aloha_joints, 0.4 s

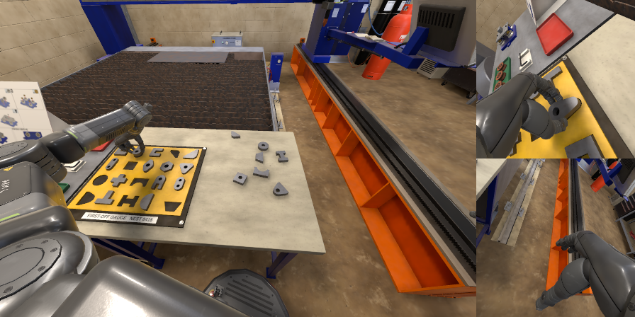R joints 45 114 -37 132 89 -52 33, 332 -399 1063, 0 0 -100, 100 0 0, 96, tips 15 -12 123, 21 106 124, 4 106 125, -13 107 122, -28 104 102. L joints 69 72 -74 74 50 -94 109, 415 646 898, 0 0 -100, 28 -96 0, 30, tips 16 -23 124, 24 -67 126, 6 -70 125, -10 -43 56, -22 -42 50. Torso joints 301. Base. Head 20 45. Camera 83 29 1392, 64 24 -73, 34 -94 -1
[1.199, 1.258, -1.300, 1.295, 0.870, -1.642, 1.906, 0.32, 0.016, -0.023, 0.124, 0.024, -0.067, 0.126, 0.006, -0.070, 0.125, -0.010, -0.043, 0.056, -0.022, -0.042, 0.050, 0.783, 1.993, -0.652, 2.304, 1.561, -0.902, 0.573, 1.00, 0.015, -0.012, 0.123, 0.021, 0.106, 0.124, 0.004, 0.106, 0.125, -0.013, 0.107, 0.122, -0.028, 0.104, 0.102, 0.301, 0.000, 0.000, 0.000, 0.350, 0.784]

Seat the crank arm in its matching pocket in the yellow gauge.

[1.190, 1.252, -1.300, 1.283, 0.871, -1.637, 1.918, 0.16, 0.017, -0.040, 0.120, 0.023, -0.058, 0.124, 0.006, -0.062, 0.123, -0.010, -0.043, 0.056, -0.021, -0.042, 0.051, 0.783, 1.994, -0.653, 2.303, 1.561, -0.901, 0.572, 1.00, 0.015, -0.012, 0.123, 0.021, 0.106, 0.124, 0.004, 0.106, 0.125, -0.013, 0.107, 0.122, -0.028, 0.104, 0.102, 0.301, 0.000, 0.000, 0.000, 0.350, 0.784]
